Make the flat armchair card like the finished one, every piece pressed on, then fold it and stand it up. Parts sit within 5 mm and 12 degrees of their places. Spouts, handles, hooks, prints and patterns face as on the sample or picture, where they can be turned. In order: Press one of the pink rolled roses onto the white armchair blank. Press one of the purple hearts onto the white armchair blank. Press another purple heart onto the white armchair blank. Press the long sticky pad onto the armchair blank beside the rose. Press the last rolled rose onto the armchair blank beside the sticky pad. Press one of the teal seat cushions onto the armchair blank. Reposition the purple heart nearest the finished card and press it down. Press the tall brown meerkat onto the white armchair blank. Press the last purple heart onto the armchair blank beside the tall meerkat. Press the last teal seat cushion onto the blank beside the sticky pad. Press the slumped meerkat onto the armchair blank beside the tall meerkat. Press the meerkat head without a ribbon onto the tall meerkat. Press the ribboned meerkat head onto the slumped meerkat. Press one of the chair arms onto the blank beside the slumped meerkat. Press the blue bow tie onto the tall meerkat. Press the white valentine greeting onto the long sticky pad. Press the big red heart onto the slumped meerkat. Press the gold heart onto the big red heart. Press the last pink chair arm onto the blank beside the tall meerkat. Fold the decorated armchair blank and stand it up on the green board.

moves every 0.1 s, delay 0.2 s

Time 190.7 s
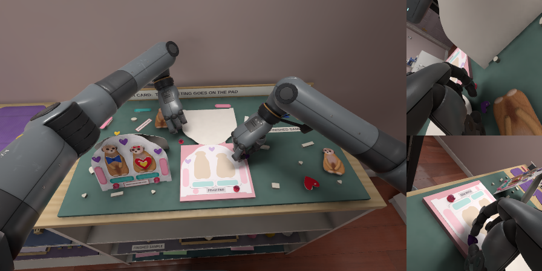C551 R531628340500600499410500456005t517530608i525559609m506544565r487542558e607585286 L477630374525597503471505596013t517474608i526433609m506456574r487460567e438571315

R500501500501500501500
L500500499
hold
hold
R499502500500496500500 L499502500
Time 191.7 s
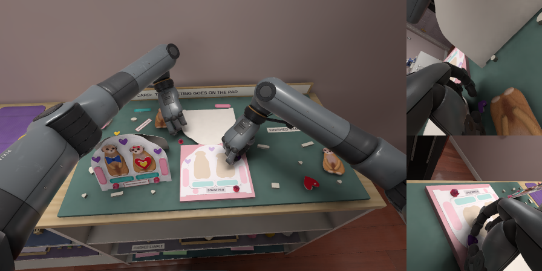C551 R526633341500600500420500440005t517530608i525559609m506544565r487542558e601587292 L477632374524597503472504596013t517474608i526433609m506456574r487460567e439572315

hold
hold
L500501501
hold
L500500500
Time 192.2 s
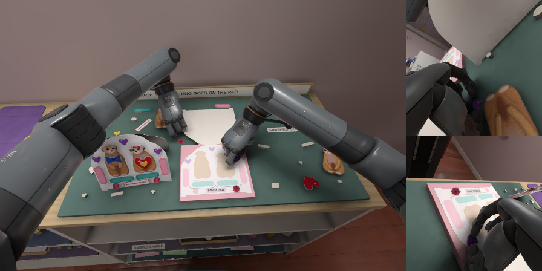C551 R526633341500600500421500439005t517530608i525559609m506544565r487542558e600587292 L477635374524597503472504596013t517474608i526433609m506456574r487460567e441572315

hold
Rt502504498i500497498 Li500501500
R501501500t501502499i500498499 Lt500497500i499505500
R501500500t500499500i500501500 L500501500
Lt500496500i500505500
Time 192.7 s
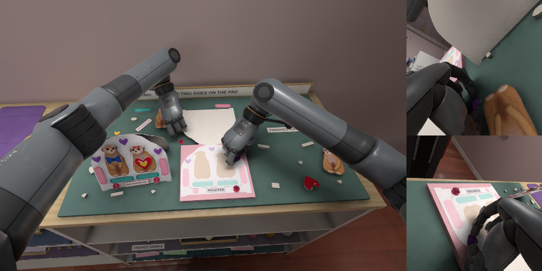C551 R526633341500600500421500439005t517530608i525559609m506544565r487542558e601587292 L477635374524597503472504596012t517474608i526433609m506456574r487460567e441573315

R500499499t500498500i500502500 Li499505500
R500496499t500497500i500503500 Li499505500
R500492500t500499500i500504500m500500504r500499504 Lt500498500i499505500
R504492506501500498500m500500506r500498506 L500501500t500501499i500501499
R509496513504500495500i500501500m500499507r500498506 Lt501498498i500503498m500500497r500500497
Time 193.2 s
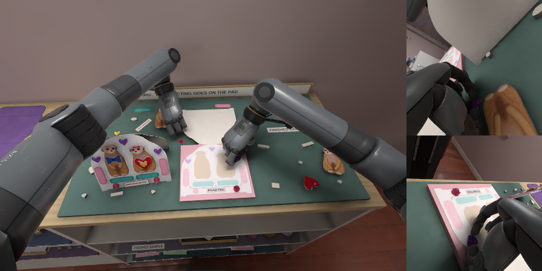C551 R527633341500600500421500439008t517528608i525561609m506544565r487542558e601587292 L477635374524597503472504596005t517470608i525440609m506456574r487460567e441573315

R508501512504500495500m500500505r500499505
R504504506m500500504 Lt501495498i500504498m500500497r500500497
R501506501r500500502 Lm500500497r500500497
R500507500 Lm500500497r500500497
R500505500r500500501 Lm500500497
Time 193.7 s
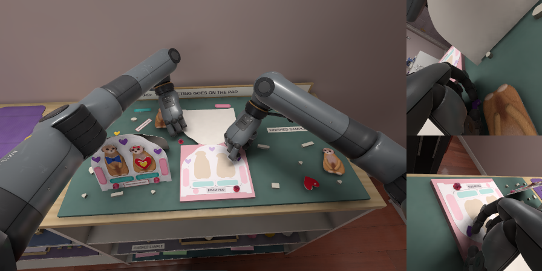C551 R530632345505600504421507439009t517528608i525564609m506543573r487540565e600585293 L477635374524597503472504596006t517471607i525441609m506456572r487460564e441573315

R500503500 Lm500500497r500500497
Ri500501501
Lm500500497r500499498
hold
hold
R500497500i500503502 L500498501
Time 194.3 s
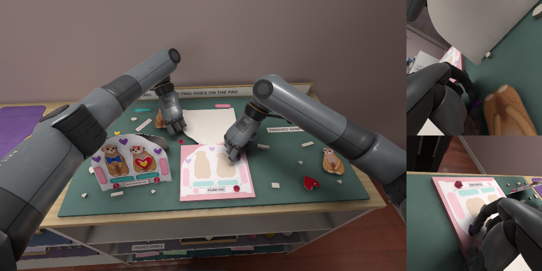C551 R530633345505600504421506439008t517528608i525563608m506544575r487540566e600586293 L477635374524597503472504596006t517471607i525441609m506456566r487459559e441573315

R501490502500502500500 L500495501
R504484514500511500500 L500490500
R507483525500521501500i500500499 L501486498
R508488530500527502500i500499499 L504481488e472497497
R509494531499528501500 L508479475e458497493
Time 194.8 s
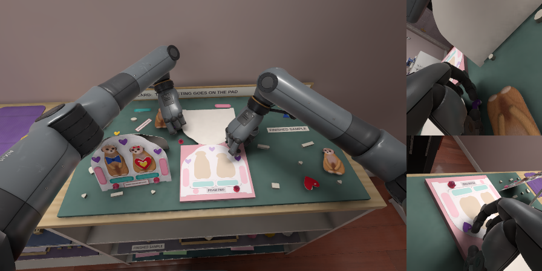C551 R531628349505600503414506449010t517528608i526566610m506544575r487540566e601584293 L477632374524597503472504596006t517471607i525441609m506456565r487459559e439572315

R510497533500529501500 L510484466499502500500e462503489
R510498535501530502500 L511491463499505500500e472506488
R511501535501531502500 L511497465499513500500e486503494
R511502536501532502500 L511499469499524499500e499491502
R511505536501532501500 L511501471499530499500e506480508
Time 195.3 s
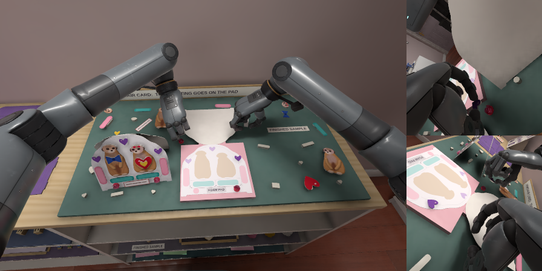C551 R536625367503600499400503501009t517528608i526565609m506544575r487540566e602583293 L482624359524597502478504597006t517471607i525441609m506456565r487459559e423572311

R510508536501532501500 L510501471499531500500e509475510
R508513528502526501500 L509503473499530500500e510478508
R505516518502517501500 L508504476500527500500e511483507
R503514510501509500500 L506506480500520500500e509489505
L504508486499513500500e509494504
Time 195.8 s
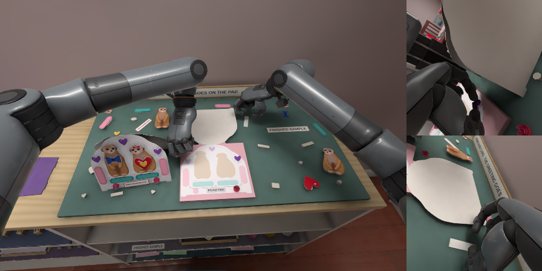C551 R541630385500600499415500553009t517528608i526565609m506544575r487540566e600585294 L487626343521597489532504595006t517471607i525441609m506456565r487459559e425563314

L502507493499508500500
R499500499501500500500
hold
hold
R500503500 L503502501
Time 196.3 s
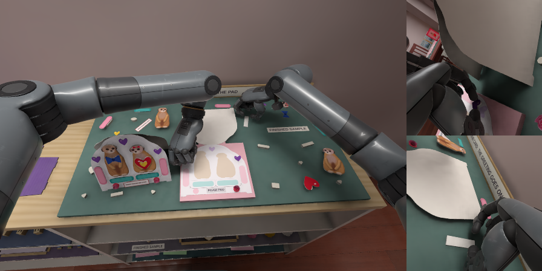C551 R541633386500600500418500557009t517528608i526565609m506544575r487540566e599587293 L489628338518597484549505587006t517471607i525441609m506456565r487459559e428560316

R499507501 L505504502
R499509501 L503506501
R500509500 L501506500
R500508499 L500504500
R499505499
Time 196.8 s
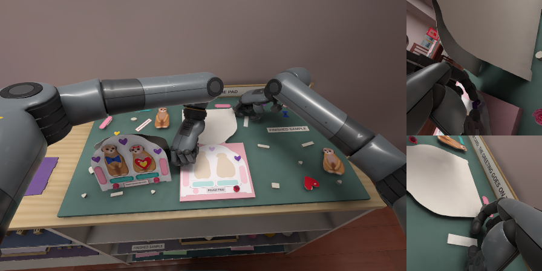C551 R541635387500600500418500557009t517528608i526565609m506544575r487540566e598588293 L490630338518597484548505587006t517471607i525441609m506456565r487459559e430561316

R500503500 Lt500496499r500499499
hold
hold
R500502500t500502500i500497500
R500501500t500504500i500495500 L500501501
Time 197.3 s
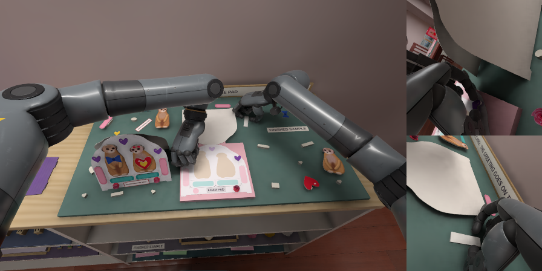C551 R541637387500600500418500557009t517528608i526565609m506544575r487540566e598588293 L490631339519597485548505587006t517471608i525441609m506456565r487458558e430562316

hold
Ri500495500
Rt500502500i500495500
hold
Rt500498500i500499500
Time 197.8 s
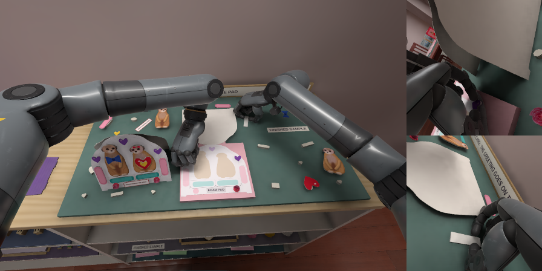C551 R541637387500600500418500557003t517532607i525559609m506544575r487540566e598588293 L490631339519597484548505587006t517471608i525441609m506456565r487458558e430562316

Rt500501499i500498499m500500499r500500499
Rt501502498i500497498m500500497r500500497
Rt501504499i500496499
Rm500500497r500500497
Rt500504499i500496499m500500497r500500497
Rm500500497r500500497
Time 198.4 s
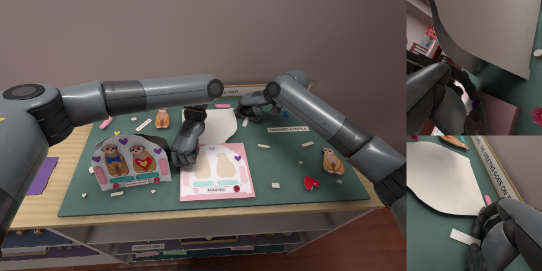C551 R541637387500600500418500557003t517531607i525557609m506544572r487540564e598588293 L490631339519597484548505587006t517471608i525441609m506456565r487458558e430562316

Rm500500497r500500497
hold
Rm500500497r500501498
hold
L500498500
Ri500496498m500501498r500501499 L500497500
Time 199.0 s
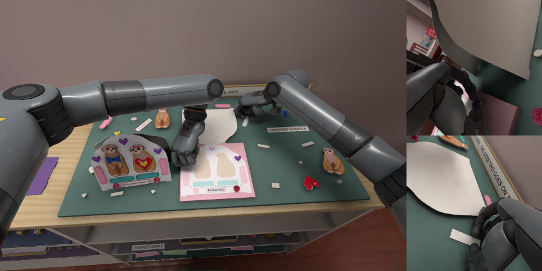C551 R541637387500600500418500557002t517532607i525557609m506544567r487541559e598588293 L490631339519597485548505587006t517471608i525441609m506456565r487458558e430562316

L499498502
L499500504
L499502503
L500503501
hold
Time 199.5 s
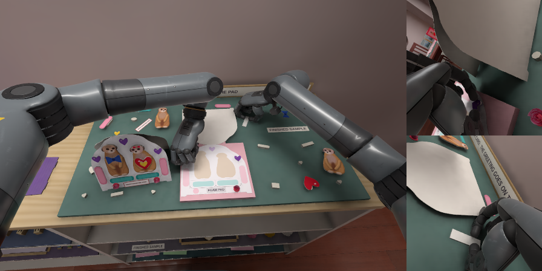C551 R541637387500600500418500557003t517532607i525557609m506545565r487542558e598588293 L490631340519597484548505587006t517471608i525441609m506456565r487458558e430562316

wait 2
Lt501498499i500502499
Lt501500500i500501500
Lt500501500i500499500
Lt499502500i500498500
Lt499503500i500497500
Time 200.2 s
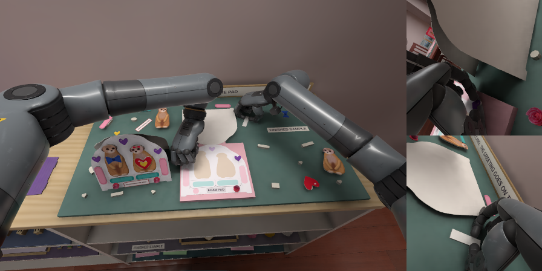C551 R541637387500600500418500557003t517532607i525557609m506545565r487542558e598588293 L490631340519597484548505587006t517471608i525441609m506456565r487458558e431562316

Lt500501500i500496500m500501504r500501504
Lt500499500m500500506r500502506
Lt501498500m500501507r500502507
Li500499500m500500506r500501505
Lr500500503
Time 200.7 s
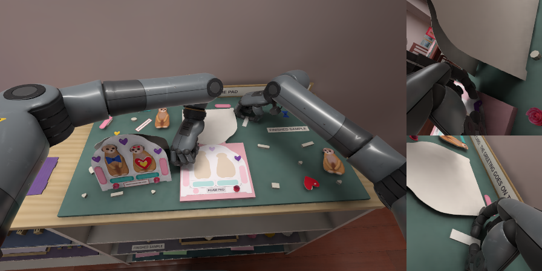C551 R541637387500600500418500557003t517532607i525557609m506545565r487542558e598588293 L490631340519597485548505587009t517473608i525437609m506457568r487459561e431562316

L500497500r500500502
L500493500
L504492503502500499500m500500501
L512496508505499498500
L513500508505499497500
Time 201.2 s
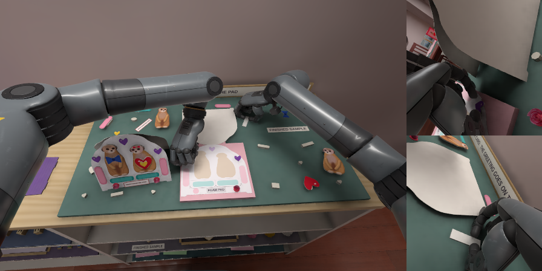C551 R541637387500600500418500557003t517532607i525557609m506545565r487542558e598588293 L490630340519597485548505587008t517471608i525436609m506457574r487460566e430562316

L507504504503499498500
L501506502
L499507500
L500505500
L500503500
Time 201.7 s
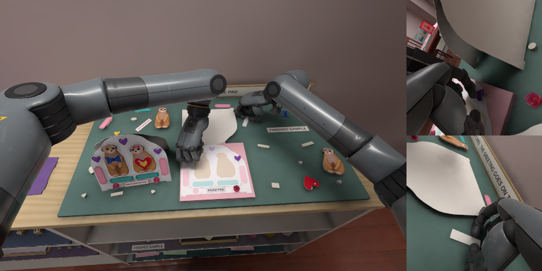C551 R541637387500600500418500557003t517531607i525557609m506545565r487542558e598588293 L494630343522597491547498588008t517471608i525436609m506457575r487460567e432562316

hold
L500501500
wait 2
L500503500
Li500499501
hold
L500503501
hold
Li500498502
R500498500 L500500500t500503500i500495503
R500494500 L500494500i500494503
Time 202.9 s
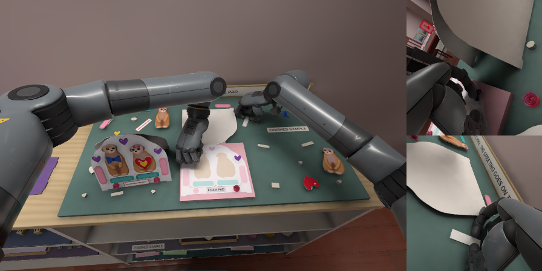C551 R541637387500600500418500557003t517532607i525557609m506545565r487542558e598588294 L494632343522597491547498588008t517471608i525437608m506457575r487460567e432563316

R496484493500505500500 L499489502501494501500i501494502e496491501
R490473478500512500500 L496485505502482502500i500498500e486488498
R485474462500519499500 L493486506503473502500i500501499e481490497
R479484449500523499500 L492490507503470503500
R477494444500525500500 L493494509502469503500i500502499
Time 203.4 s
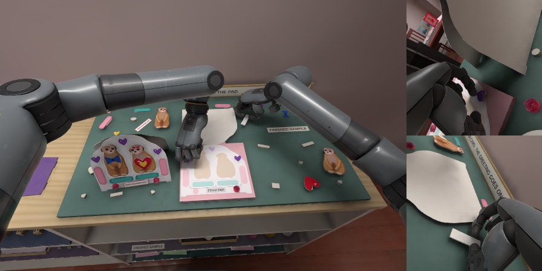C551 R539630382500600500423500564003t517532607i525557609m506545565r487542558e602588289 L493627344521598495536497593014t517474608i526431611m506457575r487460567e429559315

R478499446500524500500 L494497510501469504500i500501499
R480501450500525500500 L494499509501469504500
R481501453500528500500 L494499509501469504500e481494492
R479500451499530500500 L493499509501468504500e483493493
R477500446499529500500 L493499509500469504500e486493494
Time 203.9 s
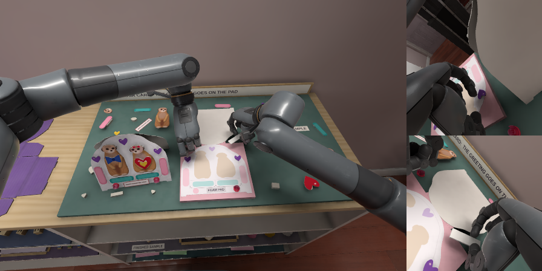C551 R529626354500600500460500592003t517532607i525557609m506545565r487542558e607596274 L489624349513599509478494597013t517475608i526433609m506457575r487460567e418557313

R476502442500525499500 L493500510499469504500
R476504441500520499500 L494500510499469504500
R481508451499513499500e479519493 L494501510499469504500
R487512467499507499500 L494501510498469504500
R493512483499503499500 L494501512498469504500e490492494
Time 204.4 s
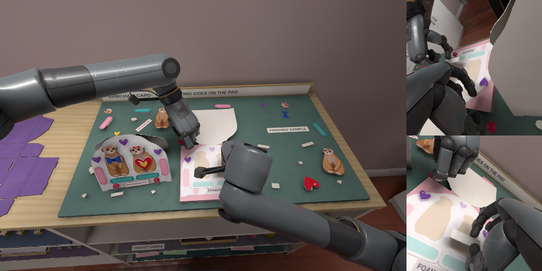C551 R517627325499600501508499600003t517532607i525557609m506545565r487542558e594611267 L485624355498599511427491568013t517475608i526433609m506457575r487460567e410554309

R497507494 L492502514498470504500e492492495
L490506514498478502500e495495497
L490511514499490500500e500503500
L492510512
R500500500 L496506505
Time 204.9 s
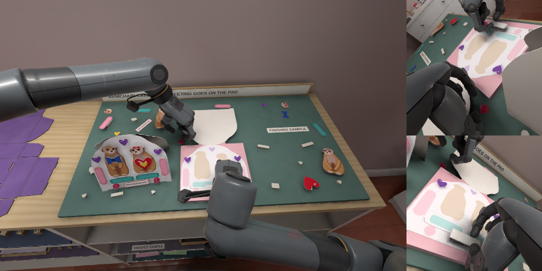C551 R513631315500600500515500599003t517532607i525557609m506545565r487542558e591614265 L480626361488599503403488522013t517475608i526433609m506457575r487460567e406551306

hold
hold
hold
R501504500500496500500 L499502500
R502507500500493500500 L499504499
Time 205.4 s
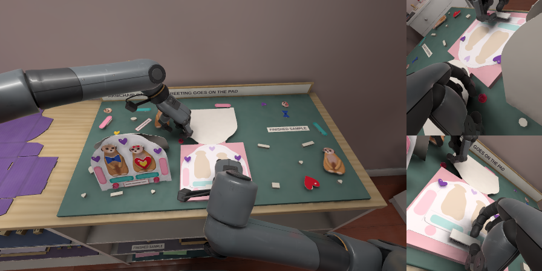C551 R513630315500600500515500599003t517532607i525557609m506545565r487542558e591614266 L478628364488599503403488520013t517475608i526433609m506457575r487460567e407552307

R502507499500495500500 L499507499
R501506499 L500509499
R500504500 L500508500
L499506500
L497503498
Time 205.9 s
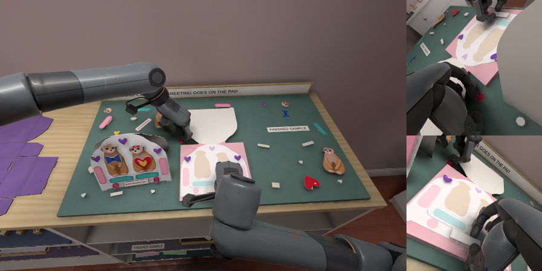C551 R514633315500600500508500600003t517532607i525557609m506545565r487542558e594612264 L478630364488599503403488520013t517475608i526433609m506457575r487460567e407554307

L495501496
L492500495
L491500494
L494500496
hold
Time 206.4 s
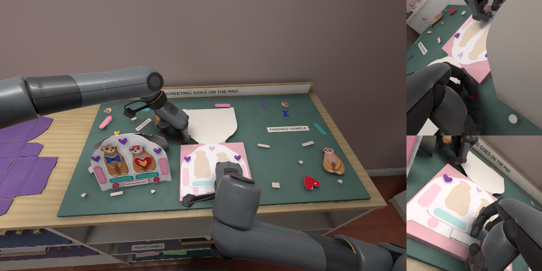C551 R514633315500600500508500600003t517532607i525557609m506545565r487542558e594612264 L475632363488599503403488520013t517475608i526433609m506457575r487460567e405554305

Rt501504499i500495497
hold
Rt501503499i500496498
Rt500501500i500499500
Rt500499500i500501500
Rt500498500i500502500
Rt500497500i500503500
Rt500498500i500504500m500500502r500500501
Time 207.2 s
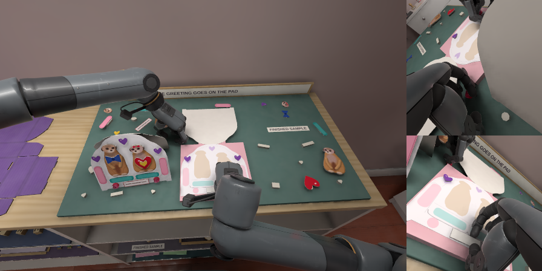C551 R514633315500600500508500600003t517531607i525557609m506545565r487542558e594612264 L474632362488599503403488520013t517475608i526433609m506457575r487460567e404554304

Rt500501500m500499503r500499503
Rt500501500
Ri500501500
Rm500500501
R500499500
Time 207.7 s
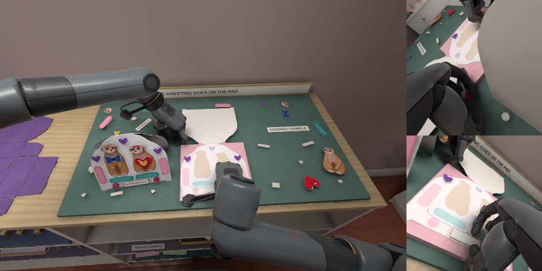C551 R514633315500600500508500600006t517530607i525561609m506544568r487541561e595612264 L474632362488599503403488520013t517475608i526433609m506457575r487460567e404554304

R500495500
R500491498499499500500m500500502r500500502
R497493490496499501500m500500504r500500503
R494498482493500501500m500500505r500499504e492503499
R495502486m500500504r500499503 L500499499
R498504495498500500500m500500503r500500503
